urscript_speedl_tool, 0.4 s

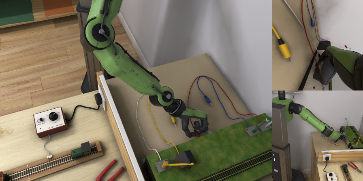R 286 797 338, 32 67 -67, 92 -5 39, 2, tips 19 34 107, 18 57 108, 7 45 63, -10 44 56. Base. Camera 841, 6 83 55, 100 -7 0

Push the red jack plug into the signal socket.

speedl(in_tool([-0.009, -0.001, 0.011, -0.05, -0.01, 0.05]), a=5)
rq_move(255)
set_thumb([0.000, 0.000, 0.000])
set_index([0.000, 0.000, 0.000])
set_middle([0.000, 0.000, 0.000])
set_ring([0.000, 0.000, 0.000])
set_base([0.000, 0.000, 0.000])
